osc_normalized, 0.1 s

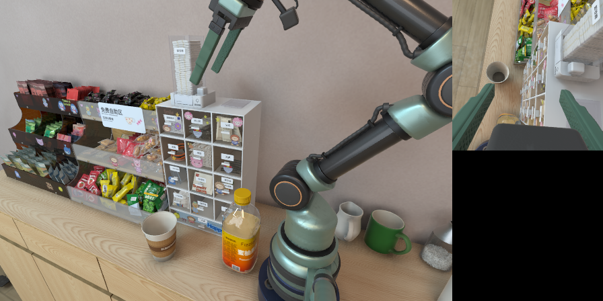R 234 -43 1336, 54 -10 -84, 1 -99 12, 80. Camera 16 375 1389, 35 -83 -43, -92 -39 0

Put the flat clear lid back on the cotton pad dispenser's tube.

[-0.021, -0.118, 0.008, 0.004, 0.154, -0.020, -1.00]
